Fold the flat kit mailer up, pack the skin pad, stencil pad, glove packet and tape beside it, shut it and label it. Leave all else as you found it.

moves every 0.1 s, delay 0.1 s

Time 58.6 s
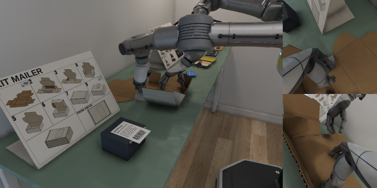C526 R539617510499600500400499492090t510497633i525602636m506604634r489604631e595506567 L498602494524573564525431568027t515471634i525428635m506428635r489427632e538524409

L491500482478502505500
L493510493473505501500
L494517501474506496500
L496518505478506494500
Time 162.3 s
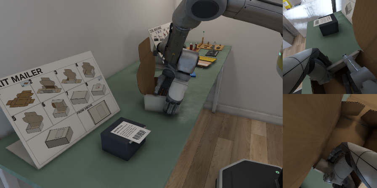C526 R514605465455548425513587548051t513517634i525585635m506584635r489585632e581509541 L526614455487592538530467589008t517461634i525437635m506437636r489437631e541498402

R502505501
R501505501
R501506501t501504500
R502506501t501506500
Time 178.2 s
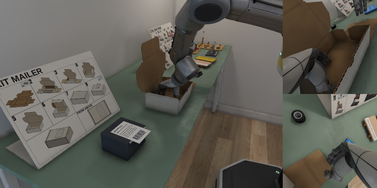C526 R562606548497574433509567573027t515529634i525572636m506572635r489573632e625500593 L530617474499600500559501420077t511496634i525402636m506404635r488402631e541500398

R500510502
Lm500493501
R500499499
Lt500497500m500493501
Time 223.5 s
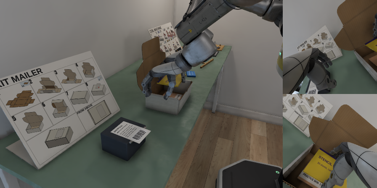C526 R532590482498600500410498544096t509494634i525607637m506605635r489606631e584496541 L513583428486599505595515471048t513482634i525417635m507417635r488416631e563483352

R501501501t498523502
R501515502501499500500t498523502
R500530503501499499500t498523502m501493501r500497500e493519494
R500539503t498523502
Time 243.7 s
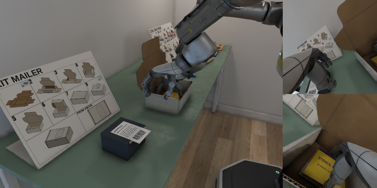C526 R531616483499600501410498543104t509489633i525616633m507612635r489613632e580513537 L513583428486599505595515471048t513482634i525417635m507417635r488416631e563483352

Ri500498501m499502500
Rt500502500
hold
Rt500503500m500501500
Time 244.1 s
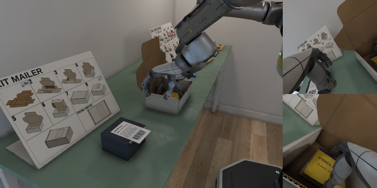C526 R531616483499600501410498543104t509490633i525613635m506613635r489613632e580513537 L513583428486599505595515471048t513482634i525417635m507417635r488416631e563483352

R501486500
R503467500499501501500t501504501
R504449499t500500501m500499500
R506440500
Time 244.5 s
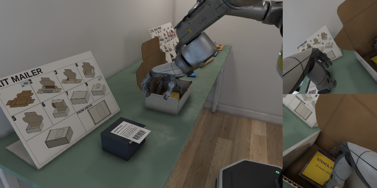C526 R531610483498600501410498543104t509493633i525613635m506614635r489613632e580509538 L512583428486599505595515471048t513482634i525417635m507417635r488416631e563483352

R513447512500499499500t501507501i500496501m500495500r500496500
R522466531500497499500t502511500i500493500m500492500r500493500
R530483547500496499500t502510500i500491500m500490500r500491500
R534494554500495499500t500502500i500491500m500490500r500490500
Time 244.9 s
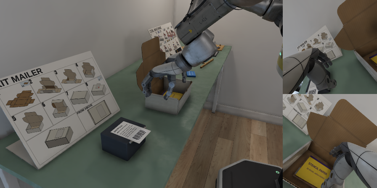C526 R536590488498600500409498542092t510500634i525607636m506608635r489609632e587495547 L513583428486599505595515471048t513482634i525417635m507417635r488416631e563483352

R535498556500495499500t500502500i500496500m500495500r500496500
R535500555500495498500i501500500m501500500r500496500e539492550
R534501554500495498500t500507500i500499500m500501500e543493548
R533503555500495499500t500501500m500498500r500499500e547496547
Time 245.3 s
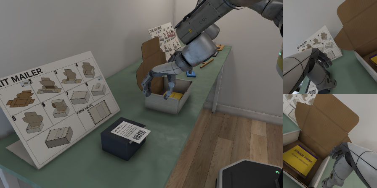C526 R549589510498600500406498535080t511504634i525600635m506600635r489601632e601490568 L513583429486599505595515471048t513482634i525417635m507417635r488416631e563483352

R531507557500495499500t500501500m500499500r500499500e550501546
R528510557500494499500t500497500i500498500m500498500e552504542
R526513557500493500500e554506537
R525515556500493501500e555507532
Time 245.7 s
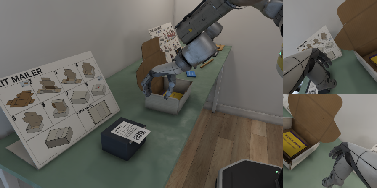C526 R561591533499600500404499528077t511506634i525599636m506599635r489598632e622489587 L513583428486599505595515471048t513482634i525417635m507417635r488416631e563483352

R525516556500493501500m500499500
R525516556500493500500
R525516557501493500500
R524516556500494500500e547509514
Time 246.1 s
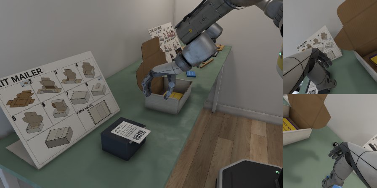C526 R571598556498600499401499517078t511504634i525598636m506598635r489598632e645492599 L513583429486599505595515471048t513482634i525417635m507417635r488416631e563483352

R518512542500495501500e534508509
R509505521e516504504
hold
hold
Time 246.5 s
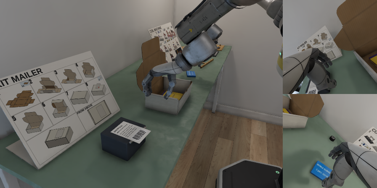C526 R578603574497600499401498510077t511504634i525598636m506598635r489598632e660495604 L513583429486599505595515471048t513482634i525417635m507417635r488416631e563483352

R500499498
hold
hold
R500500498
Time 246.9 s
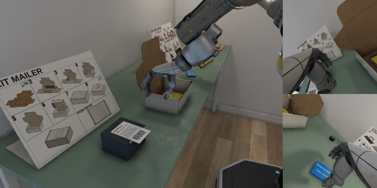C526 R578603573498600500401498510077t511504634i525598636m506598635r489598632e660495604 L513583429486599505595515471048t513482634i525417635m507417635r488416631e563483352

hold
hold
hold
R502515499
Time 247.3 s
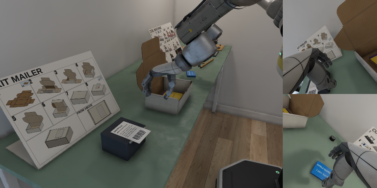C526 R578603573498600500401498510077t511504634i525598636m506598635r489598632e660495604 L513583429486599505595515471048t513482634i525417635m507417635r488416631e563483352

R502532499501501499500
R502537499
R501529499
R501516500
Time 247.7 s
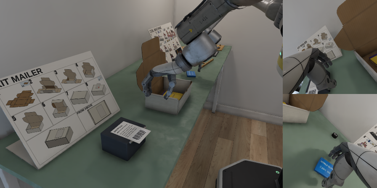C526 R578613573499600500401499511077t511504634i525598636m506598635r489598632e655502605 L513583429486599505595515471048t513482634i525417635m507417635r488416631e563483352

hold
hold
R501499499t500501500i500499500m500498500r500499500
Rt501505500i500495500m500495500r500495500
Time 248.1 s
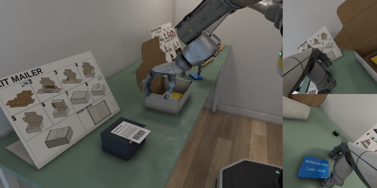C526 R578618573499600500401499511078t511504634i525598636m506598635r489598632e654505605 L513583429486599505595515471048t513482634i525417635m507417635r488416631e563483352

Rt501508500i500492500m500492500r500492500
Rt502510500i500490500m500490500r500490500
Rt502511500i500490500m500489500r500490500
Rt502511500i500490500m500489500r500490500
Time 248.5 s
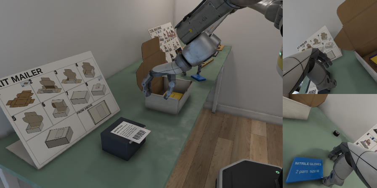C526 R578618573499600500401499511063t512510634i525589636m506589635r489590632e654505605 L513583429486599505595515471048t513482634i525417635m507417635r488416631e563483352

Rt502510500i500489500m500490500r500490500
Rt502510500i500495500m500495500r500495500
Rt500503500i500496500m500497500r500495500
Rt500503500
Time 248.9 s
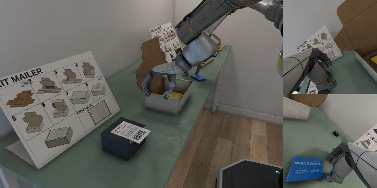C526 R578617573499600500401499511038t514522634i525577636m506576635r489578632e654505605 L513583429486599505595515471048t513482634i525417635m507417635r488416631e563483352

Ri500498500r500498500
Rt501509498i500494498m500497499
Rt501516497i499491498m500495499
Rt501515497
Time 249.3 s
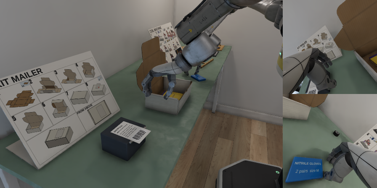C526 R578617573499600500401499511032t515526634i525573635m506575635r489575632e654505605 L513583429486599505595515471048t513482634i525417635m507417635r488416631e563483352

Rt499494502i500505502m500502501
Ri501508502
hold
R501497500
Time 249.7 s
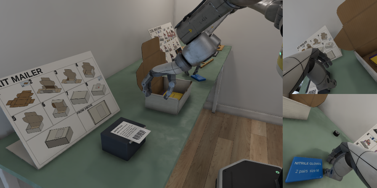C526 R578617573499600500401499511027t515531634i524573636m506574635r489575632e654505605 L513583429486599505595515471048t513482634i525417635m507417635r488416631e563483352

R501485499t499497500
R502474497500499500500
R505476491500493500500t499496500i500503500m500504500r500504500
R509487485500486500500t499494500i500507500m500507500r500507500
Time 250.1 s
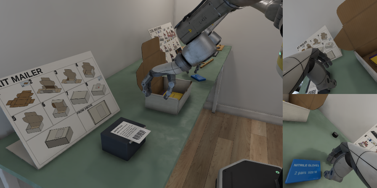C526 R578612573499600501401499511033t515526634i525575636m506574635r489575632e656501605 L513583429486599505595515471048t513482634i525417635m507417635r488416631e563483352

R511496482500482500500t499491500i500510500m500510500r500510500e502494499
R511498481499482500500t498490500i500510500m500511500r500510500
R512499480499481500500t498489500i500510500m500511500r500510500
R512499479499481500500t498489500i500510500m500510500r500510500
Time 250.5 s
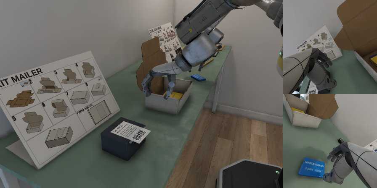C526 R582609566498600500401498489053t513517634i525585636m506586636r489586632e659498604 L513583429486599505595515471048t513482634i525417635m507417635r488416631e563483352

R511499478499481499500t499491500i500509500m500508500r500509500
R510498480500483499500
R507498488500489500500
hold
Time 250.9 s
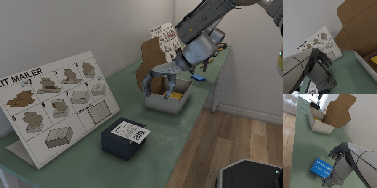C526 R586609559498600499406498466075t511506634i525596636m506596636r489597632e653491601 L513583429486599505595515471048t513482634i525417635m507417635r488416631e563483352

R502500499
hold
R501501499500500499500
R501509499
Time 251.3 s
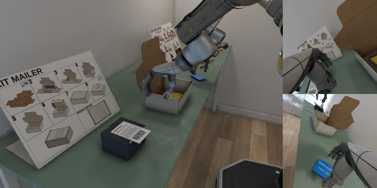C526 R587608557498600499409498460077t511504634i525597636m506597636r489598632e652490600 L513583429486599505595515471048t513482634i525417635m507417635r488416631e563483352

R502517499
R502522500500499500500
R502521500
R501513499
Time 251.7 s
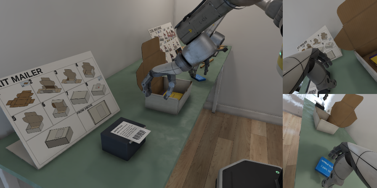C526 R587614557499600499409499459077t511504634i525597636m506597636r489598632e651496602 L513583429486599505595515471048t513482634i525417635m507417635r488416631e563483352

hold
Rt500500499m500498500r500499500
Rt501503500i500497500m500495500r500496500
Rt501507500i500493500m500491500r500492500
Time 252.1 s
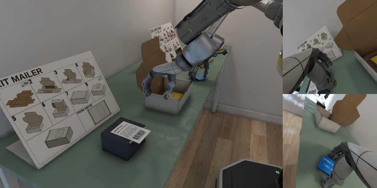C526 R587618557499600499409499459078t511504634i525597636m506597635r489598632e651500603 L513583429486599505595515471048t513482634i525417635m507417635r488416631e563483352

Rt502510500i500490499m500489500r500490500
Rt502512500i500490499m500489500r500490500
Rt502511500i500490500m500489500r500490500
Rt502511500i500490500m500490500r500490500
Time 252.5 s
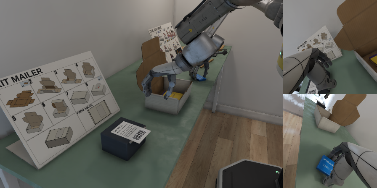C526 R588618557499600499409499459060t512510634i525587635m506585635r489587632e651500603 L513583429486599505595515471048t513482634i525417635m507417635r488416631e563483352

Rt500499500i500496500m501500500r500494500
Rt500503500i500499500m500499500r500499499
R502501500t501511499i499497499m500498499r500498499
Rt501518498i499493499m500496499
Rt501520498i499492499m500495499r500498500
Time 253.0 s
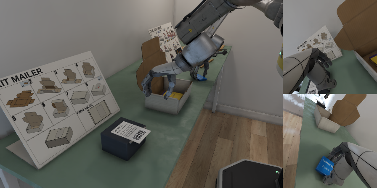C526 R587618557499600499409499459052t512512634i525581635m506581635r489580631e651500603 L513583429486599505595515471048t513482634i525417635m507417635r488416631e563483352

Rt501520498i500491499m500493499
Rt501520498
Rt501520498
Rt501520497r500497499
R501497500t501520497
R500481500t501520497i499491498
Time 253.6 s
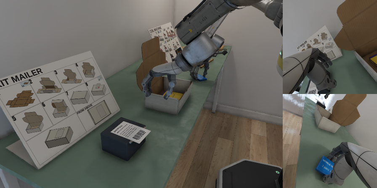C526 R588618557499600499409499459050t513514634i525580635m506580635r489580631e651500603 L513583429486599505595515471048t513482634i525417635m507417635r488416631e563483352

R499463498500501500500t501519497r500498500
R494452490500504500500t501519497
R487453481500509500500t501519497
R477464469500515499500t501519497e493495496
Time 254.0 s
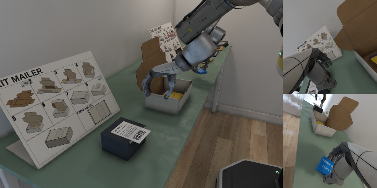C526 R586603555499600499407499462050t513514634i525580635m507580636r489580632e651488600 L513583429486599505595515471048t513482634i525417635m507417635r488416631e563483352

R469475461500521499500t501519497e475512498
R464480455500525500500t501519497e453514491
R461479451501526501500t501519497e437508480
R460480447501526501500t501519498e426502466
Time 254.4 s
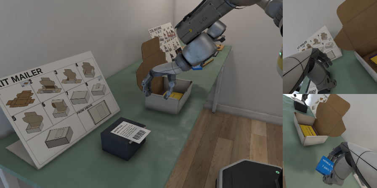C526 R573593539500600499400500492050t513514634i525580635m507580636r489580632e643489597 L513583429486599504595515471048t513482634i525417635m507417635r488416631e563483352

R460483445501524501500t501519498e423500455
R460489443501519502500t501519498e426501448
R461495443500513501500t501520497e435505446
R462499444500510501500t501520497e444508446
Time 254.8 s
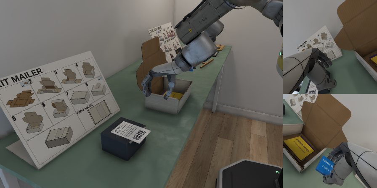C526 R558588520500600500402500520050t513514634i525580635m507580636r489580632e614489581 L513583428486599505595515471048t513482634i525417635m507417635r488416631e563483352

R462501444500509501500t501519497e450511443
R463502444500508501500t501519497
R463502444500508501500t501519498
R463502444500508501500t501519498
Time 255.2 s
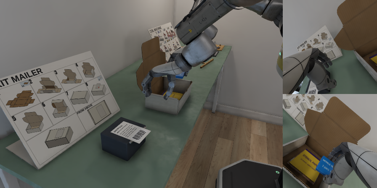C526 R542588496500600501406500533050t513514634i525580635m507580636r489580632e593493558 L513583428486599505595515471048t513482634i525417635m507417635r488416631e563483352

R463502445500508501500t501519498
R474501461500506501500t501520497
R488500483t501520497
Rt501519497
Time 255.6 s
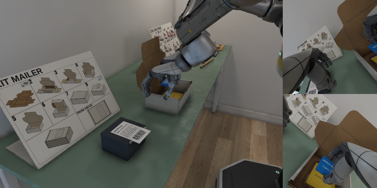C526 R528589474501600501410500544050t513514634i525580635m507580636r489580632e582499535 L512583428486599505595515471048t513482634i525417635m507417635r488416631e563483352

Rt501519498
Rt501519498
R501499500t501519498
R501503500500500501500t501520497
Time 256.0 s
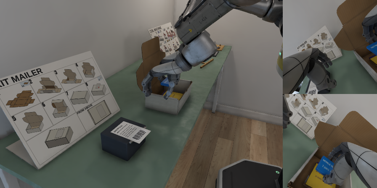C526 R528589475500600501410499544050t513514634i525580635m507580636r489580632e582499535 L513583429486599505595515471048t513482634i525417635m507417635r488416631e563483352

R501516503500500502500t501520497
R501530505t501519497
R501537505t501519497
R500536503t501519497
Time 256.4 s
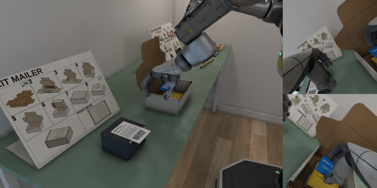C526 R527598476498600501410498544050t513514634i525580635m507580636r489580632e581503534 L513583428486599505595515471048t513482634i525417635m507417635r488416631e563483352

R500530501t501519498
R501525500t501519498
R502520500t501519498
R501514501t501520497
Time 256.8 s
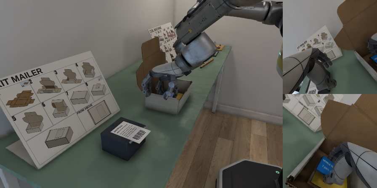C526 R527610476498600501410498544050t513514634i525580635m507580636r489580632e579512532 L513583428486599505595515471048t513482634i525417635m507417635r488416631e563483352

R501508501t501520497
Rt501513499i500494500m500495499r500498500
Rt500503500i500499500m500499500r500499500
Rt500499500i500500499m500501500r500501500
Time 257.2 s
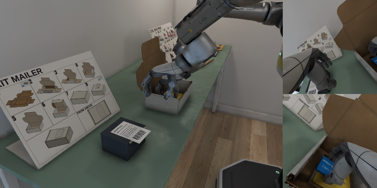C526 R527613476498600501410498544050t513514634i525580636m507580636r489580632e578515532 L513583428486599505595515471048t513482634i525417635m507417635r488416631e563483352

Ri500500499
Rt500499500i500501500m500501500r500501500
Rt500499500m500501500r500501500
Rt499496500i500504500m500504500r500504500
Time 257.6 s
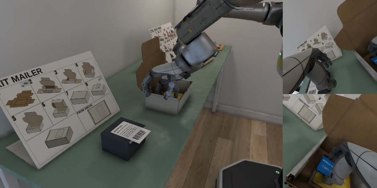C526 R527613476498600501410498544054t512512634i525582635m507582636r489582632e578515532 L513583428486599505595515471048t513482634i525417635m507417635r488416631e563483352

Rt499493500i500508500m500509500r500510500
Rt498489499i500511500m500511499r500512500
Rt498486499i500511500m500512499r500512499
Rt498487499i500509500m500509500r500509499
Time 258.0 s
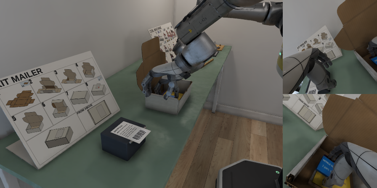C526 R527613476498600501410498544072t511505634i525592635m507593635r489593632e578515532 L513583428486599505595515471048t513482634i525417635m507417635r488416631e563483352

Rt499491499
Rt500501500m500502500
Rt501506501
Rt501507501
